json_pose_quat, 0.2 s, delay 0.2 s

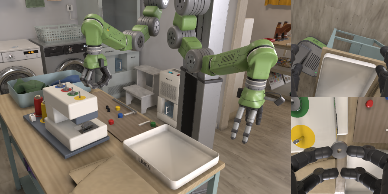R 483 172 1042, -1 -1 -100, -92 -39 1, 19, tips 18 -17 131, 18 18 131, -18 9 127, -18 -10 127. L 47 587 998, 0 0 -100, 84 55 0, 126, tips 18 74 147, 18 -74 147, -18 -74 147, -18 74 147. Base. Camera 619 1169 1422, -31 -87 -39, -94 33 1
{"right": {"position": [0.483, 0.172, 1.042], "rotation": [0.004, 0.832, -0.554, -0.001], "gripper": 0.019, "thumb": [0.018, -0.017, 0.131], "index": [0.018, 0.018, 0.131], "middle": [-0.018, 0.009, 0.127], "ring": [-0.018, -0.010, 0.127]}, "left": {"position": [0.047, 0.587, 0.998], "rotation": [0.000, 0.475, 0.880, 0.000], "gripper": 0.126, "thumb": [0.018, 0.074, 0.147], "index": [0.018, -0.074, 0.147], "middle": [-0.018, -0.074, 0.147], "ring": [-0.018, 0.074, 0.147]}, "base": [0.000, 0.000, 0.000]}

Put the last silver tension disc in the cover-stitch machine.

{"right": {"position": [0.550, 0.191, 1.049], "rotation": [0.001, 0.835, -0.551, -0.001], "gripper": 0.004, "thumb": [0.018, -0.011, 0.128], "index": [0.018, 0.007, 0.126], "middle": [-0.018, 0.007, 0.127], "ring": [-0.018, -0.008, 0.127]}, "left": {"position": [0.047, 0.587, 0.997]}}
